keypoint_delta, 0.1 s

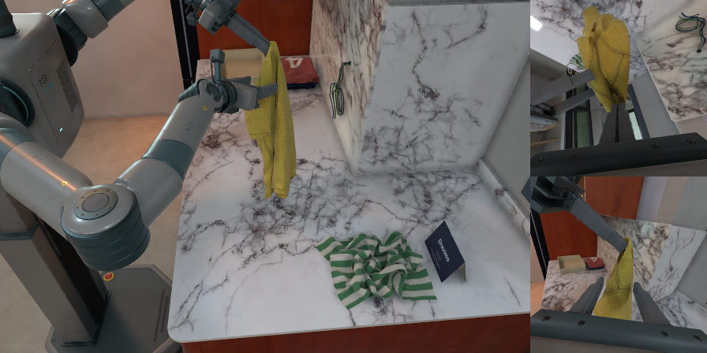R -16 496 918, 45 31 84, 88 0 -48, 67. L 1 417 968, 79 56 -22, 34 -11 93, 3. Base. Camera 959, 0 66 75, 100 1 0

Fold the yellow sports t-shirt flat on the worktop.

R502502505501499500501499500 L499500500499500496503499504 B500500500
